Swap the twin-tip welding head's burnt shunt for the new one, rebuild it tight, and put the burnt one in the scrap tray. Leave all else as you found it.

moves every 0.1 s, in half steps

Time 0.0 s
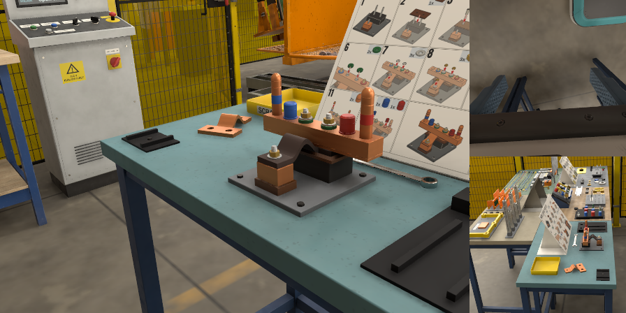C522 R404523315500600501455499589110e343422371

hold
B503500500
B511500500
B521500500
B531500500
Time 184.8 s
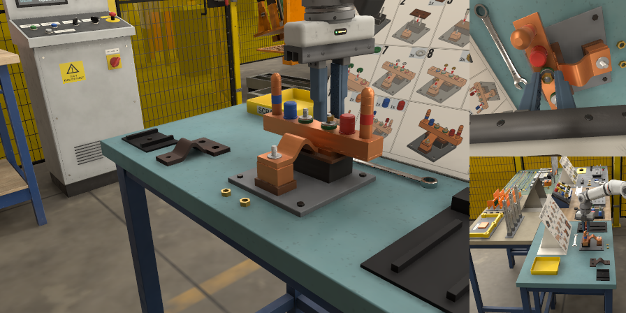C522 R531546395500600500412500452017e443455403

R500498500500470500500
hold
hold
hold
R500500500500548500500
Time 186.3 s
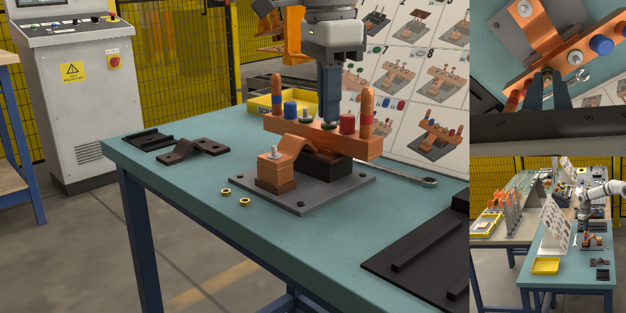C522 R531546395500600500497500600012e443455403

R500500500502624500500
R500500500502622498500
R500500500502622498500
R500500500500624500500
R500500500502624500500
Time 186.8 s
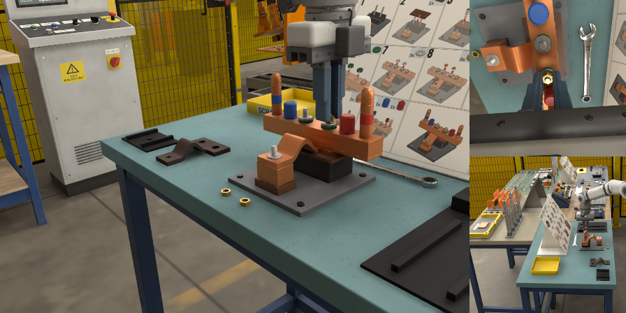C522 R531546396500600500587500549012e443456403

R500500500502624498500
R500500500500624498500
R500500500500624500500
R500500500502622500500
R500500500502622498500
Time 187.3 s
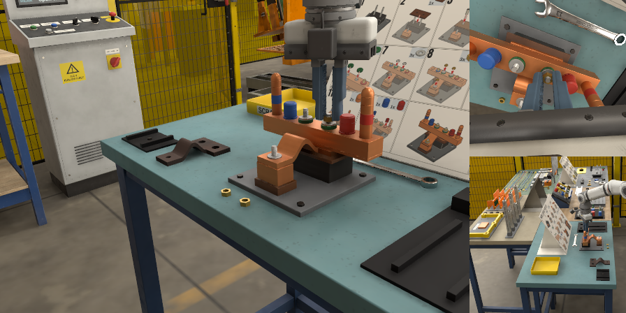C522 R531546395500600500584500445012e444456403

R500500500500624498500
R500500500500624500500
R500500500500616500510
R500500500500574498505
R500500500500530498500
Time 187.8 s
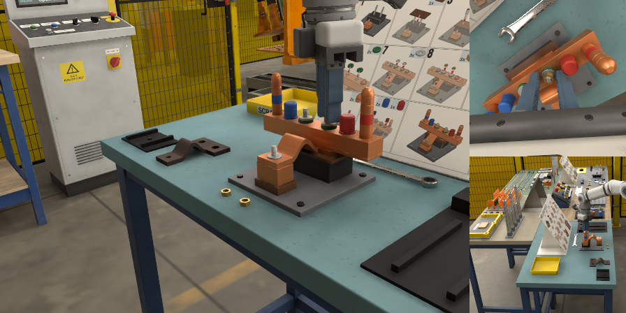C522 R531546396500600500511500401019e444456403

hold
R500500498500492500500
R500500500500450500500
R500500500500406500500
R500498500500382500500
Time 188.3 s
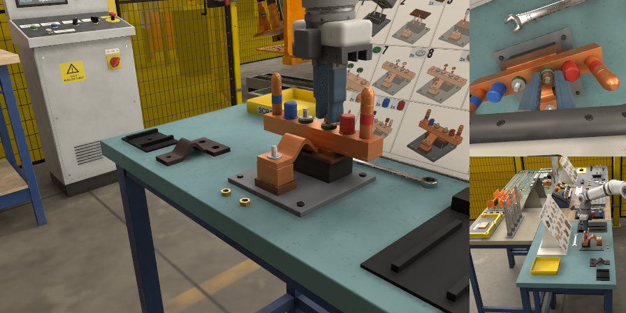C522 R531546395500600500551500414017e443455403

R500498500498378502500
R498500500498376502500
R500500500500376500500
R500500500500376500500
R500498498500378500500
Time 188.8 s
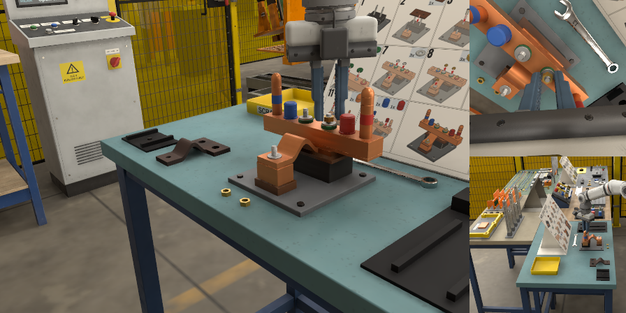C522 R531546395500600500600500506017e443455403

R500500500498378500500
R500500500498376500500
R498500500498376502500
R500500500500376502500
R500500500500376500500
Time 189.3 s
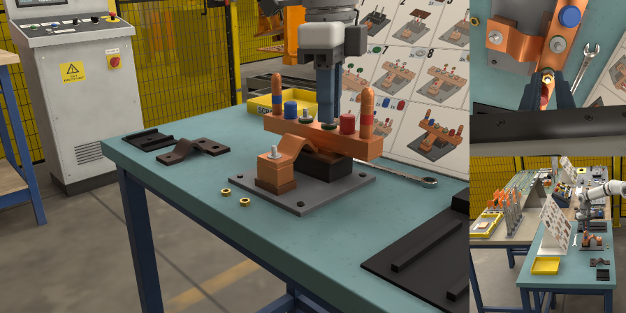C522 R531546395500600500551500586017e444456403

R500498500500378500500
R498498500498378500500
R500500500498376500500
R500500500498376500500
R500500500498376500500
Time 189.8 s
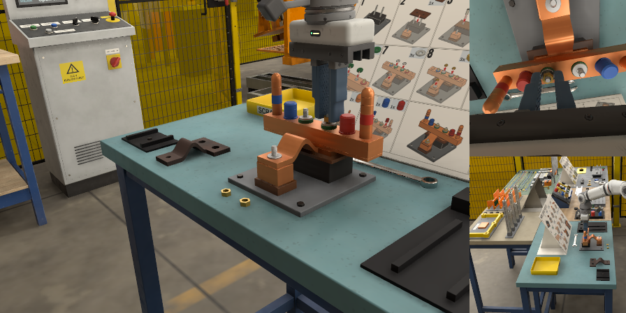C522 R531546395500600500438500578017e443455403

R500500500498376502500
R500500500500378502500
R500500500500378500500
R498498498500376500500
R498498500498376500500
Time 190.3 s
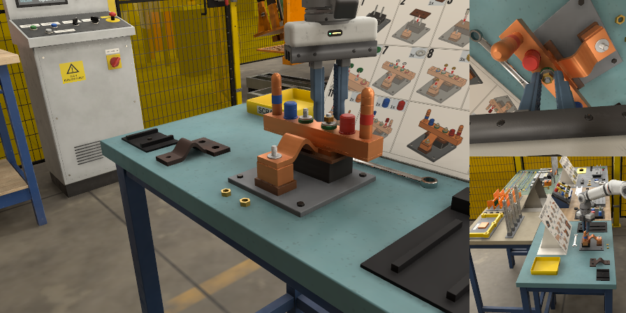C522 R531546395500600500402500481017e443456403

R500500500498384500483
R500500500500426500500
R500500500500470500500
hold
hold
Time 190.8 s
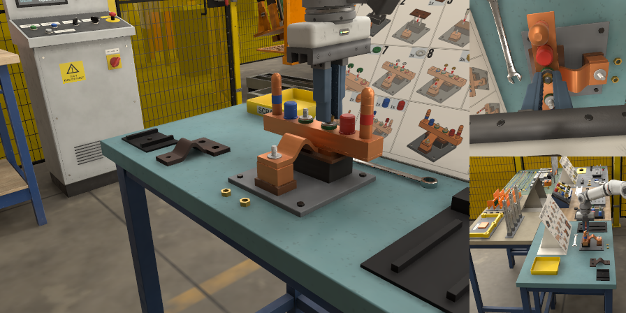C522 R531546395500600500419500441012e443456403

hold
R500498500500548500500
R500498500502598500500
R500498500502622500500
R500498500502622500500
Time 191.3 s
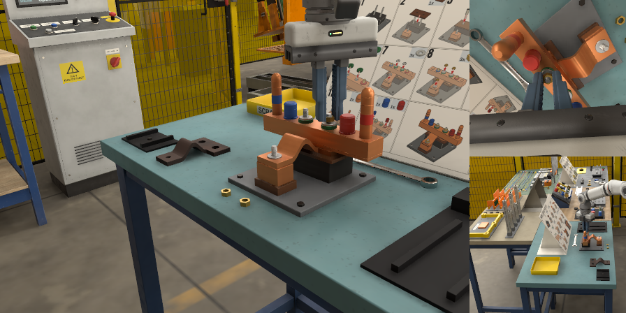C522 R531546395500600500400500491012e444456403

R500498500500622498500
R500498500500624498500
R500500500500624500500
R500500500502624500500
R500500500502624498500
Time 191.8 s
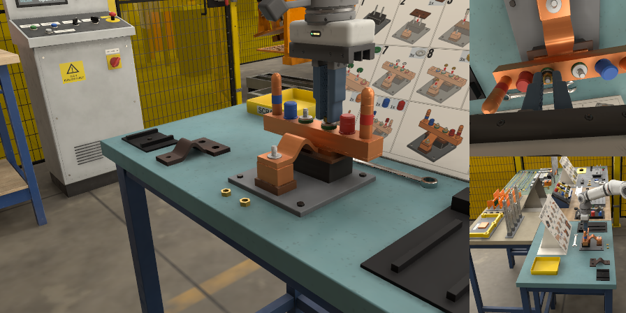C522 R531546395500600500446500584012e444456403

R500500500502624498500
R500500500502622500500
R500500500502622500500
R500500500502624500500
R500500500500624500500
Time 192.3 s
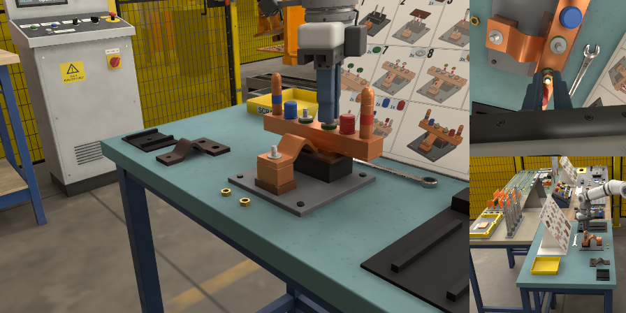C522 R531546395500600500559500581012e443456403

R500500500500624500500
R500500500502622498500
R500500500502622498500
R500500500502624498500
R500500498500624500500
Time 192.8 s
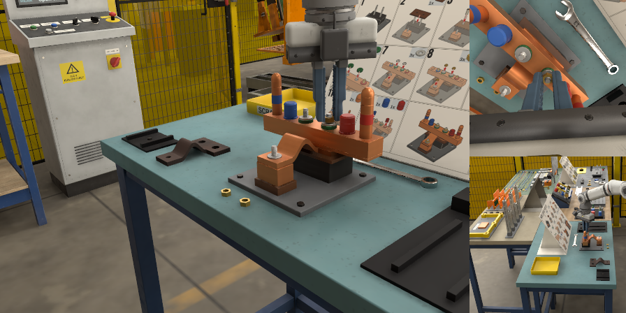C522 R531546396500600500599500485012e443456403

R500500498500624500500
R500500498500624500500
R500500498502624498500
R500500500502622498500
R500500500500614498510
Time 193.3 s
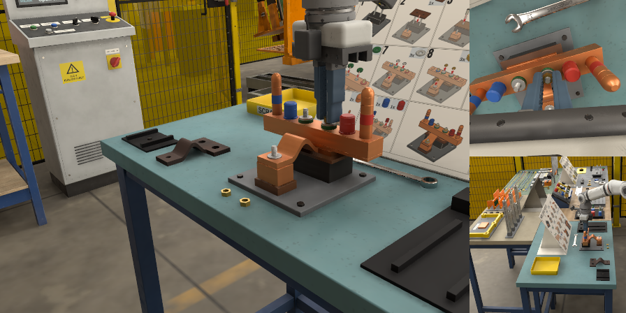C522 R531546395500600500533500406012e443456403

R500500500500576500505
hold
hold
R500498500500492500500
R500498500498452500500
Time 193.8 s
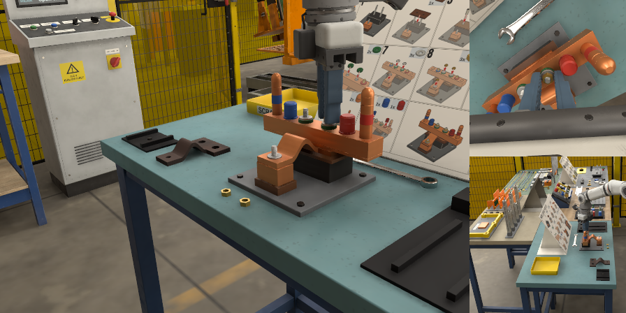C522 R531546395500600500515500401017e444456403

R500498500498406500500
R500500500500382500500
R498500500500378500500
R498500498500376500500
R500498500498376500500
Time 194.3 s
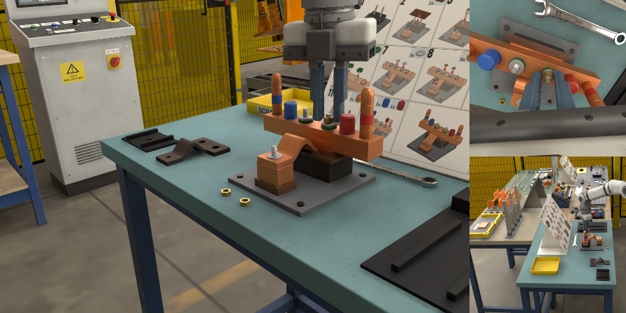C522 R531546395500600500593500463017e443455403

R500500500498376500500
R500500500498376502500
R500500500500376502500
R500500500500378500500
R500500500500378500500
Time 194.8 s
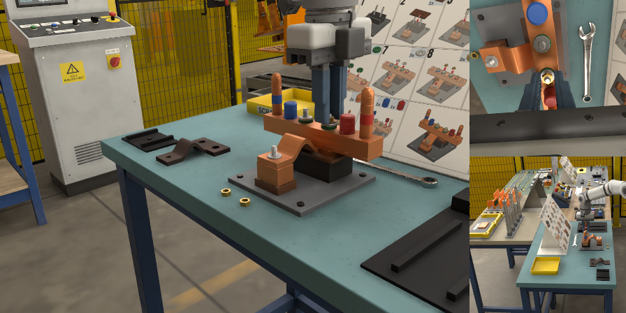C522 R531546395500600500576500565017e443456403

R500498500498376500500
R500500500498376500500
R500500500498376500500
R498498500498376502500
R500498500498376502500
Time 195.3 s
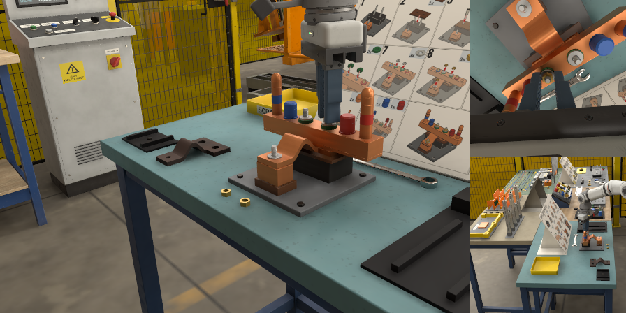C522 R531546396500600500477500597017e443455403

R500500500500378500500
R500500498500378500500
R500500498500376500500
R500500500498376500500
R500500500498378500500
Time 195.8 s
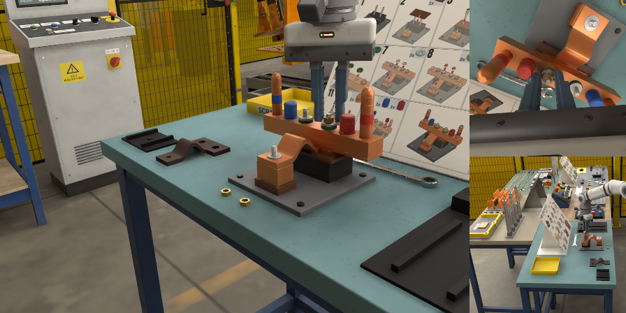C522 R531546395500600500406500535017e443456403

R498498500498378500500
R500500500500376500500
R500500500500384500483
R500500500500424500500
hold
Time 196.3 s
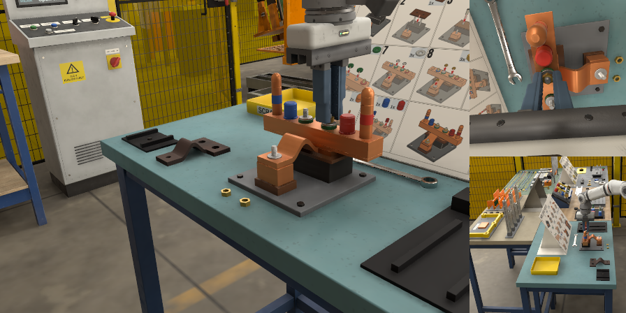C522 R531546395500600500419501441012e443456403

hold
hold
hold
R500500500500548500500
R500500500500596500500
R500500500500622500500
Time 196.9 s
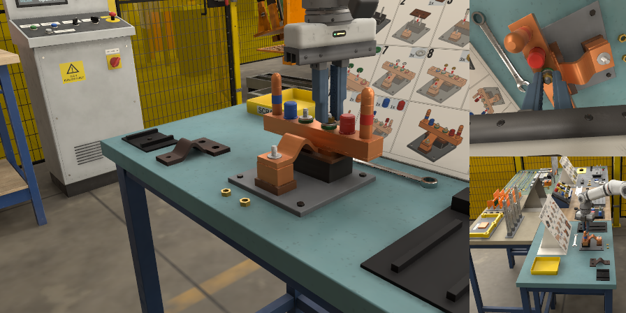C522 R531546395500600500402500480012e444456403

R500500500500622500500
R500500500502624500500
R500500500502624500500
R500500500502624498500
R500500500500622498500
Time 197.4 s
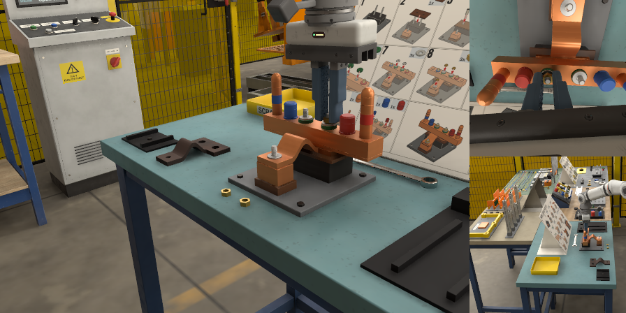C522 R531546395500600500437500578012e443456403

R500500500500622500500
R500500500502624500500
R500500500502624500500
R500500500502624500500
R500500500500624500500
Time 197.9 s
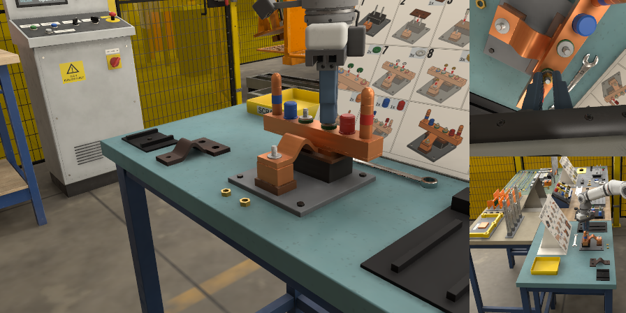C522 R531546396500600500540500592012e444456403

R500500500500624498500
R500500500502622498500
R500500498502622498500
R500500498502624500500
R500500498502624500500
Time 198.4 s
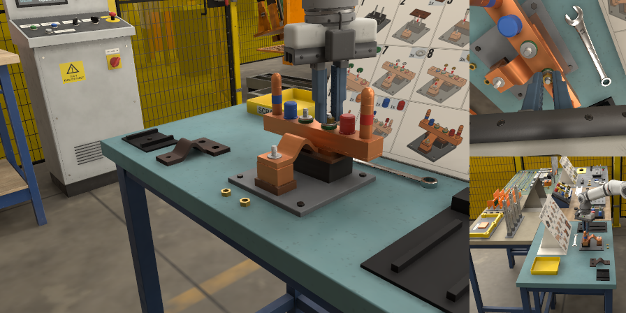C522 R531546396500600500600500507012e444456403

R500500498500624500500
R500500498500624500500
R500500498500624498500
R500500498500622498500
R500500498500622500500
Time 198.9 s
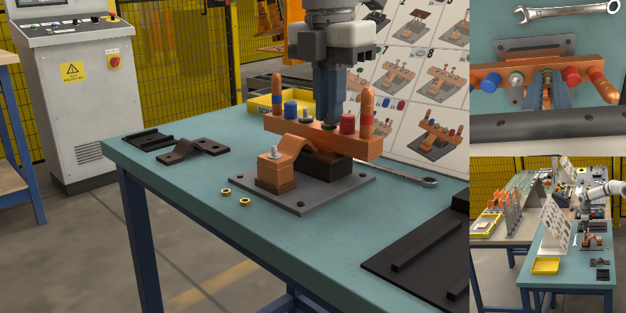C522 R531546396500600500553500415012e444456403

R500500498500616500510
R500500498500576500505
hold
hold
R500498500500492500500
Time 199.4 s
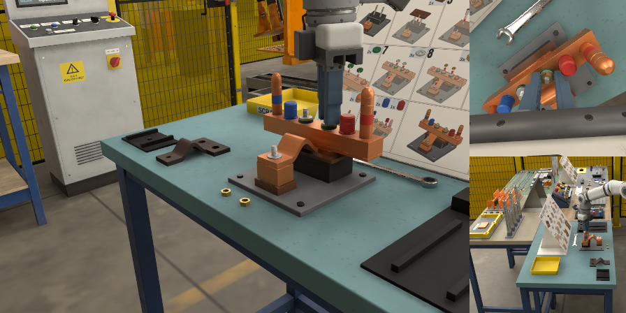C522 R531547395500600500511500401017e444456403

R500498502500452500500
R498498502500408500500
R500500500500382500500
R500500500500376500500
R500500500500376500500
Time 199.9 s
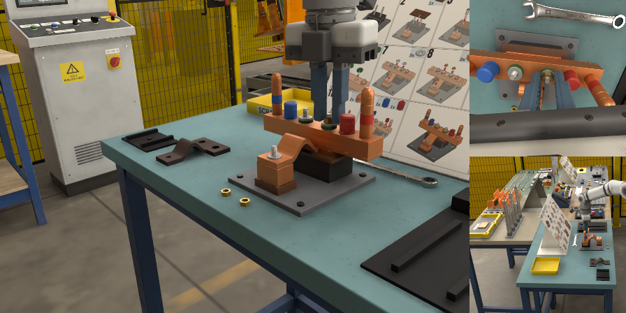C522 R531546395500600500583500444017e444456403

R500500500500376500500
R500500500498376500500
R500500500498376500500
R498498500500378500500
R498498500500378500500
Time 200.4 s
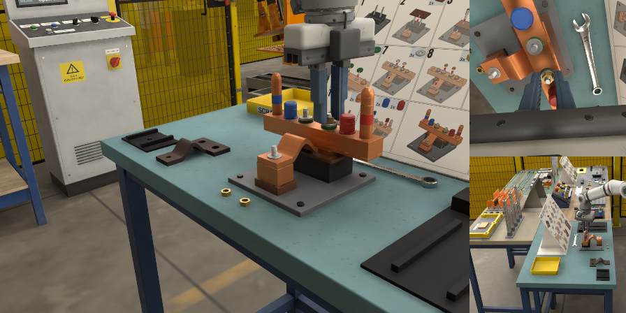C522 R531546395500600500588500547017e443456403

R500500498498376500500
R500500500498376502500
R500500500498376502500
R500500500500376500500
R500500500500376500500
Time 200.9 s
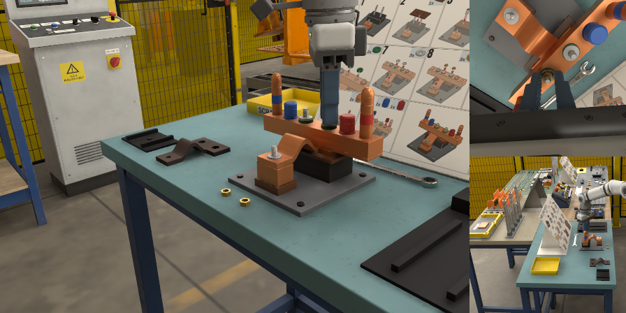C522 R531547395500600500509500600017e444456403

R500500500498378500500
R500500500498378500500
R500498500498376500500
R500498500500376500500
R500500500500376502500
